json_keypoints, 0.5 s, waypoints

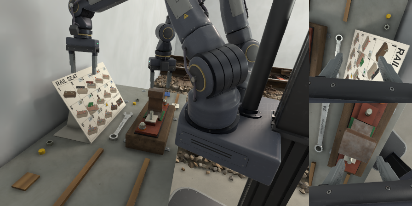R 342 -14 251, 0 0 -100, -68 -74 0, 64. L 564 216 312, -7 11 -99, 86 50 0, 72. Base. Camera -42 660 514, 47 -78 -42, -84 -54 8
{"right": {"points": [342.3, -14.0, 370.5, 370.8, 17.3, 250.7, 313.9, -44.5, 250.4]}, "left": {"points": [572.2, 202.2, 430.9, 603.9, 239.1, 311.9, 524.5, 192.7, 311.9]}, "base": [0.0, 0.0, 0.000]}

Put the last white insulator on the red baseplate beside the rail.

{"right": {"points": [355.8, -131.8, 366.4, 350.3, -90.8, 246.2, 361.7, -174.1, 246.6]}, "left": {"points": [572.3, 202.0, 430.9, 604.0, 238.9, 312.0, 524.7, 192.5, 311.9]}}
